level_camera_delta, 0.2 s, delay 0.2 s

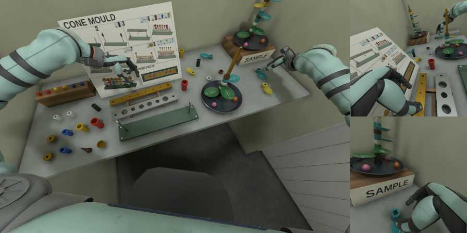R 447 413 487, -38 85 36, 69 0 72, 21, tips 12 16 104, 12 62 105, 5 36 62. L -174 335 344, 36 91 -22, -52 0 -85, 21, tips 13 -16 105, 13 -62 105, 5 -37 62. Base. Camera 465, -2 89 46, 100 3 0

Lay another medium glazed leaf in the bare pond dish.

R491531519500500500501t500500500i500499500m500500500 L500500500500500500499t500500500i500500500m500500500 B500500500
